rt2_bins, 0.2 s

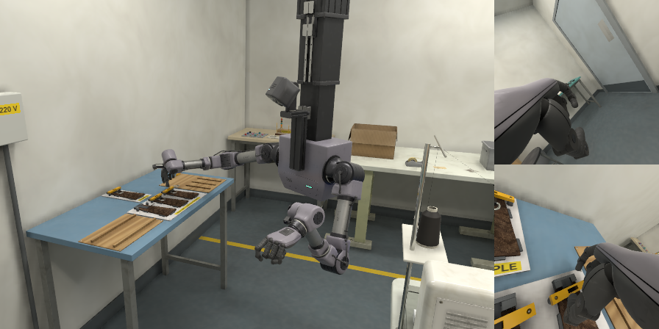R 340 -791 50, -3 -2 -100, -34 -94 3, 27, tips 15 17 109, 24 76 110, 5 43 74, -11 40 66, -27 37 60. L 548 301 132, 47 0 -88, -88 0 -47, 23, tips 15 -20 108, 23 -72 109, 5 -44 74, -11 -40 66, -27 -37 60. Base. Camera 1279 1089 773, -61 -74 -28, -78 63 1

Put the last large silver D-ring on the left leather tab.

0 112 119 128 127 127 100 181 128 128 128 128 128 128 128 128 128 128 128 128 128 128 128 128 128 128 128 128 128 193 128 128 128 128 128 128 128 128 128 128 128 128 128 128 128 128 128 128
